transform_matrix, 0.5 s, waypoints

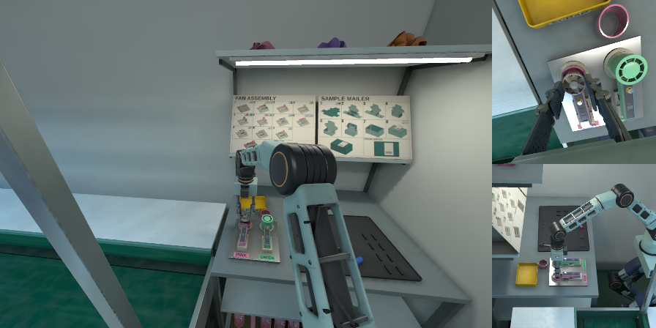R 599 117 83, 0 1 -100, -14 -99 -1, 40. Camera 12 132 604, 91 -3 -42, -3 -100 0
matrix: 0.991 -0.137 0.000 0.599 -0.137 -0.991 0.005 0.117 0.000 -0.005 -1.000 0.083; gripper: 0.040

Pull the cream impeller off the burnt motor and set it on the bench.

matrix: 0.991 -0.137 0.001 0.671 -0.137 -0.991 0.006 0.106 0.000 -0.006 -1.000 0.062; gripper: 0.029
